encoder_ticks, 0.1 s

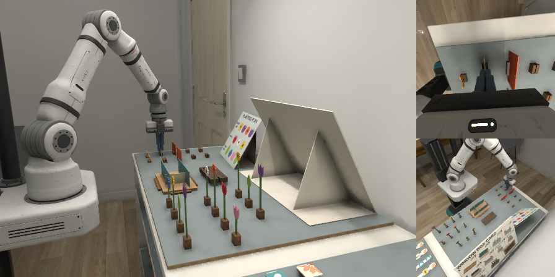R joints -40 29 108 0 43 -45, 449 328 41, 0 0 -100, 100 -8 0, 1. Torso joints 451. Camera 161 -956 359, 36 91 -21, 93 -37 -1
1591,2382,3275,2046,2534,1534,1,451

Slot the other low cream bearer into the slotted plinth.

1591,2380,3274,2046,2537,1534,0,451
